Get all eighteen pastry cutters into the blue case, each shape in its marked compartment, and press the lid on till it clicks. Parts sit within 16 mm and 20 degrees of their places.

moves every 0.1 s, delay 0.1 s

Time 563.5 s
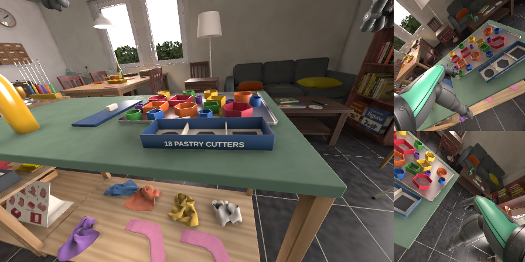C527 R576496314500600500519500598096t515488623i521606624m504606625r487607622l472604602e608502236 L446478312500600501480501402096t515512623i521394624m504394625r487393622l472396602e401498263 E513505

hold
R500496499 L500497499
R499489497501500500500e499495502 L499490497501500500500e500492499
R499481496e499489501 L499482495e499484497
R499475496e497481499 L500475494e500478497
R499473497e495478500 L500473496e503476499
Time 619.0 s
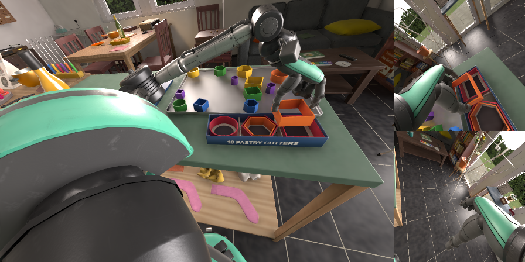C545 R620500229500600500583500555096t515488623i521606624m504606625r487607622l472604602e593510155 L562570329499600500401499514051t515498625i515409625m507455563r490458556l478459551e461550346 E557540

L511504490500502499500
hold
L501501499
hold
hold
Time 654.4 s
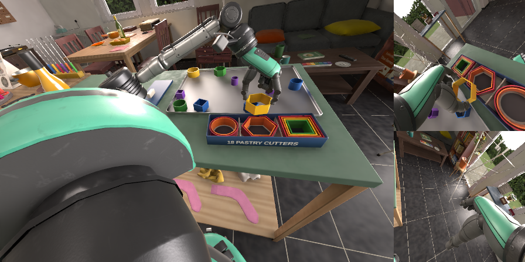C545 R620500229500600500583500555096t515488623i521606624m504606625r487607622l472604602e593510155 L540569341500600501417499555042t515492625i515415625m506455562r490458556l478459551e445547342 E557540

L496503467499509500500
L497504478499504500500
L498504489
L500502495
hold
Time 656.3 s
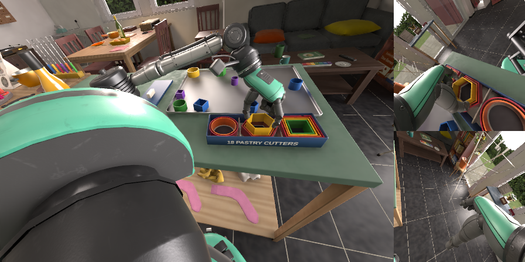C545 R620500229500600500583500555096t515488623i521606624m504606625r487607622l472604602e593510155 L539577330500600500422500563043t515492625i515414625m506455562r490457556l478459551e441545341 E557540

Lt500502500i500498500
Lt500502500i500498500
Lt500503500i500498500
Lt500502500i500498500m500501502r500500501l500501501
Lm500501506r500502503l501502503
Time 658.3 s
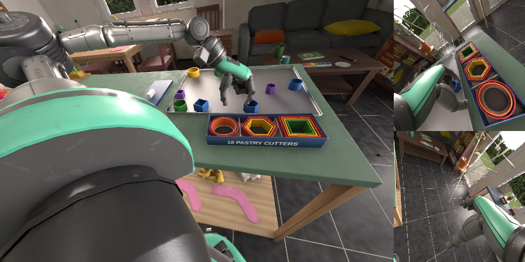C545 R620500229500600500583500555096t515488623i521606624m504606625r487607622l472604602e593510155 L523571350500600500400500504032t515487625i515423625m506457574r490460566l479461559e422510323 E557540

L488499516500482500500t500499500i500498500m500500501r500500501
L488500516500481500500m500500501
L488501515500481501500
L487500515500482501500
L487499515500482500500e505477484
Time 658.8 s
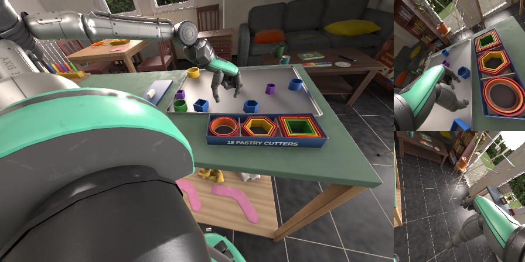C545 R620500230500600500583500555096t515488623i521606624m504606625r487607622l472604602e593510155 L517571358500600500405500470031t515485625i515422625m506457575r490460567l479461560e421501315 E557540

L486500514500482500500
L485500513500482500500
L484500513500482500500e506482487
L483501512500482501500e506485488
L483502511501481501500e506487489
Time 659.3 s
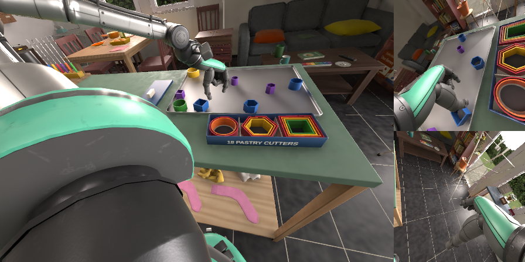C545 R620500229500600500583500555096t515488623i521606624m504606625r487607622l472604602e593510155 L509571365501600500420500441031t515485625i515421625m506457575r490460567l479461560e425490308 E557540

L482503510501481500500e506488489
L479503510500483500500e502491490
L475507509500486501500e495500493
L476510507500490500500e489507496
L484511504500495500500e490509499
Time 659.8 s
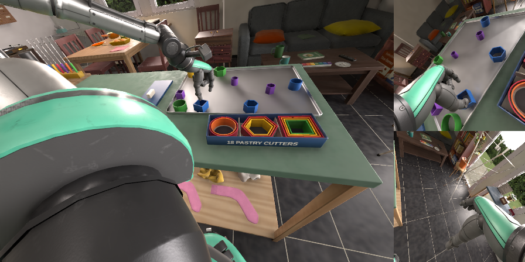C545 R620500229500600500583500555096t515488623i521606624m504606625r487607622l472604602e593510155 L498574371500600500441500419031t515485625i515421625m506457575r490460567l479461560e423489303 E557540

L492508502e494508502
L498505500e495507503
L500502500e495507502
Le495507502
Le494508502
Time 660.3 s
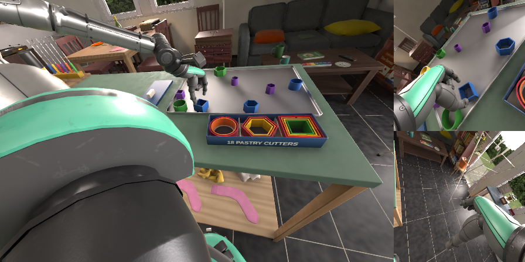C545 R620500229500600500583500555096t515488623i521606624m504606625r487607622l472604602e593510155 L495577371500600500443500418031t515485625i515421625m506457575r490460567l479461560e420493304 E557540

hold
Le496506502
hold
hold
L501501498e498504501
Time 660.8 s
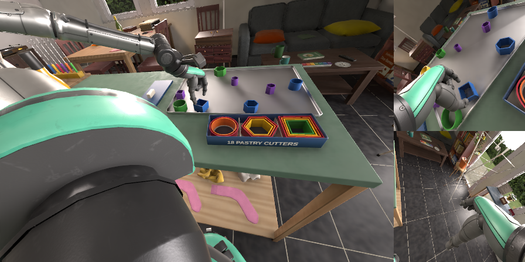C545 R620500230500600500583500555096t515488623i521606624m504606625r487607622l472604602e593510155 L495577371500600500443500418031t515485625i515421625m506457575r490460567l479461560e419495305 E557540

L501504496500501500500e495507501
L501508497e495509503
L500511499t500497500i500503500e497508505
L500510500t500495500i500505500e499505505
L500507500t500495500i500505500
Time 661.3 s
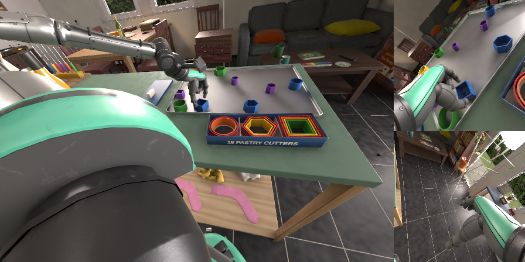C545 R620500229500600500583500555096t515488623i521606624m504606625r487607622l472604602e593510155 L495580370500600500442500418029t515484625i515423625m506457575r490460567l479461560e417499307 E557540

L499504500t500499500i500501500
Lt500495499i500505499m500500499r500500499l500500499
L500500500t500491498i501509498m500500497r500500497l500500497
hold
L500499500i501509499m500500497r500500497
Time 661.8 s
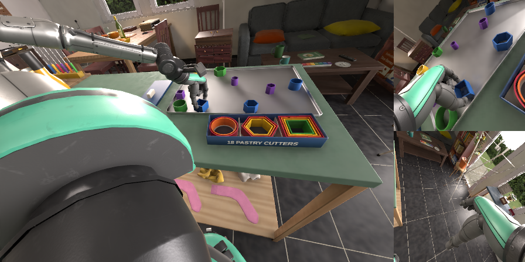C545 R620500229500600500583500555096t515488623i521606624m504606625r487607622l472604602e593510155 L495582370500600500442500418024t515480624i515426625m506457573r490460565l479461558e417499307 E557540

L500494500m500500497r500500497l501500497
L500487499m500500497r500500497
L502476499m500500497r500500497
L508469497500501500500m500500497r500500497l500500498e493506495
L524473491500506500500e495515509
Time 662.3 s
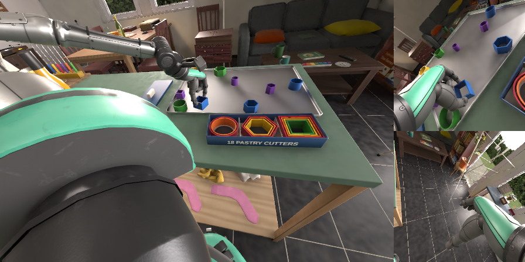C545 R620500229500600500583500555096t515488623i521606624m504606625r487607622l472604602e593510155 L496575370500600500442500418024t515480624i515426625m506457568r490460561l479461555e415499305 E557540

L539482485499511500500t501491499m500500497r500499497l500500498e503516522
L542491483499514500500
L540497483500517500500m500500497l500499498
L538499483500519499500
L536499482500519499500m500499498r499499499
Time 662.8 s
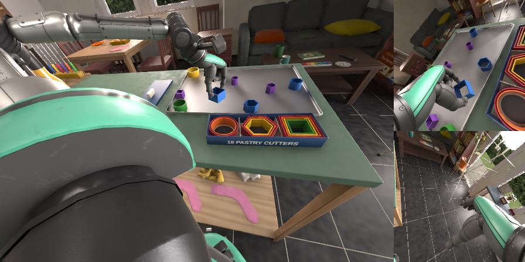C545 R620500229500600500583500555096t515488623i521606624m504606625r487607622l472604602e593510155 L515568362500600500425500434024t515480624i515426625m506456564r490459557l479460552e419507317 E557540

L535500481500518500500
L535500480500518500500t501492499r500499499l500499500
L535500479500518499500
L535500479500519499500m500499500r500498499
L534500477500519499500
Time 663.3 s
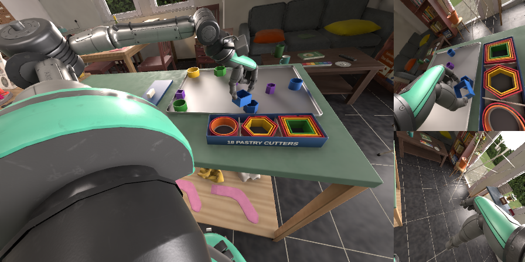C545 R620500229500600500583500555096t515488623i521606624m504606625r487607622l472604602e593510155 L534568352500600501407500463025t515480624i515426625m506455563r490458556l478459551e429523333 E557540

L532500477499518499500
L532500476499518500500e548577522
L533500475500519500500e553563514
L534500471500520500500
L532501470500518500500
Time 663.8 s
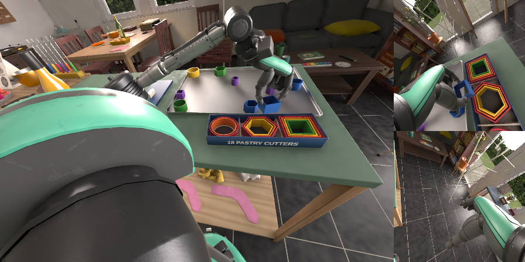C545 R620500230500600500583500555096t515488623i521606624m504606625r487607622l472604602e593510155 L551568340500600500400500497025t515480624i515426625m506455563r490457556l478459551e453556343 E557540

L530502471500515499500
L527503473500511499500
L519504481
L510504490
L504504495500500500500
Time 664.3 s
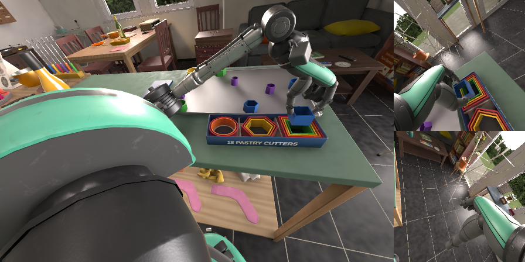C545 R620500229500600500583500555096t515488623i521606624m504606625r487607622l472604602e593510155 L564570327500600500401500517025t515480624i515426625m506455563r490457556l478459551e469562343 E557540

hold
hold
hold
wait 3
L500502499500499500500
L500504499500498500500
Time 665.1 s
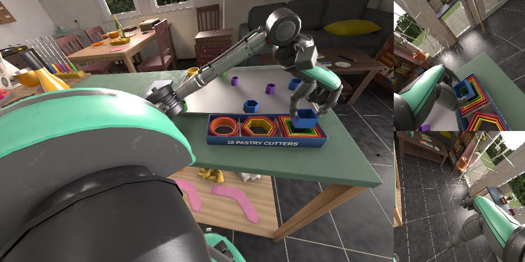C545 R620500229500600500583500555096t515488623i521606624m504606625r487607622l472604602e593510155 L565571326500600500401500517025t515480624i515426625m506455563r490457556l478459551e469563343 E557540

L500508499
L500510500
L499512500
L499512500t500494499i500506499
L500510500t500498500i500502500
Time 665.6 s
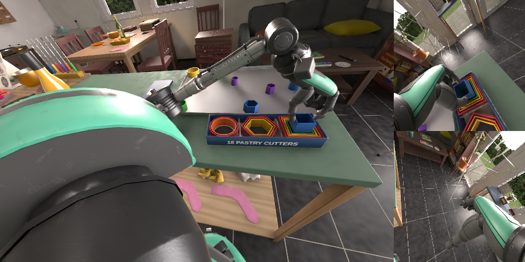C545 R620500229500600500583500555096t515488623i521606624m504606625r487607622l472604602e593510155 L565576326500600500401500515025t515480624i515426625m506455563r490457556l478459551e467564343 E557540

L500508500t500501500i500499500
Lt500501500i500499500
L500501499t500502500i500498500
Lt500502500i500498500
Lt500503500i500497500
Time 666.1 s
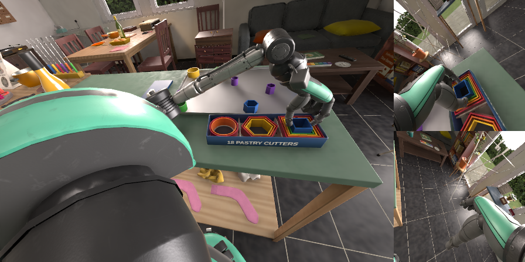C545 R620500229500600500583500555096t515488623i521606624m504606625r487607622l472604602e593510155 L565579326500600500401500515028t515483624i515424625m506455563r490457556l478459551e466565342 E557540

Lt500502500i500498500m500501503r500502502l500501502
Lm500502507r500501504l501503503
L500497500m500502507r500502507l501502505
L500492501m500501507
L496486506m500500505r500500504
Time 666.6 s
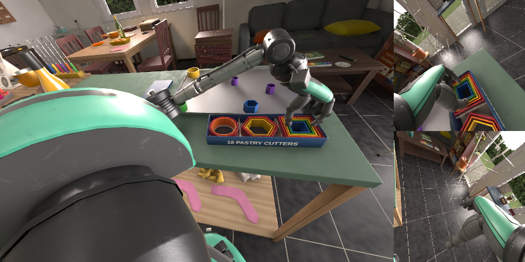C545 R620500229500600500583500555096t515488623i521606624m504606625r487607622l472604602e593510155 L565578326500600500401500515030t515485624i515422625m506457569r490459561l479461555e467565342 E557540

L489482517500499500500r500500502l500500502
L481483529500496500500t500505500i500495500r500500502
L475489540500491500500t500510500i500490500m500500501r500500502l500500502
L471496546500487500500t500512500i500488500r500500502
L471499546500484500500t500508500r500501501l500500502
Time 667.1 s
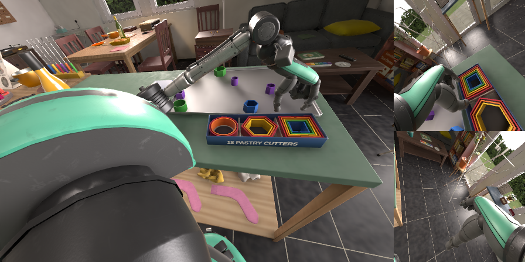C545 R620500229500600500583500555096t515488623i521606624m504606625r487607622l472604602e593510155 L557571340500600500400500506040t515491625i515415626m506457574r490459565l478461558e455558343 E557540

L472500544500482500500r500501501
L473500544500481501500
L472500544500480501500
L472500543500480500500
L473499543500481500500e475450489
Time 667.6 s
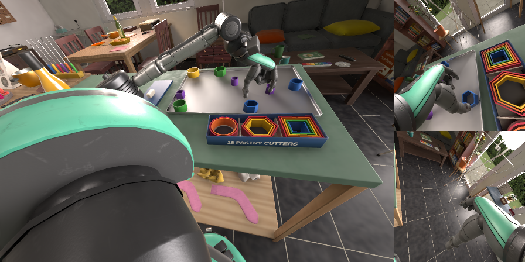C545 R620500229500600500583500555096t515488623i521606624m504606625r487607622l472604602e593510155 L542571364500600500404500473049t515497624i515409625m506457574r490460566l478461560e437540340 E557540

L473499543501481500500e483461489
L473499544501481500500e490471491
L473500544500481501500e493480493
L473501543500481501500e497488496
L472501542500481500500e498496498
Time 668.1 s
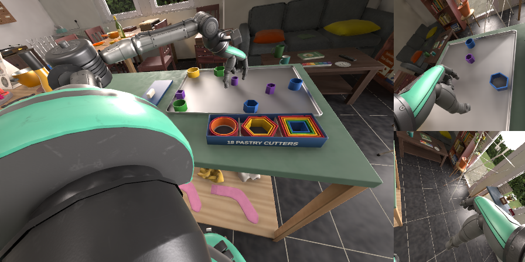C545 R620500229500600500583500555096t515488623i521606624m504606625r487607622l472604602e593510155 L527571387500600500419500441049t515497625i515409625m506457574r490460566l478461560e432525336 E557540

L472500542501481500500e500499500
L473500543501481501500e502504502
L473502543500481501500e506508505
L473501543500481501500e509517508
L474501543501481501500e511535510
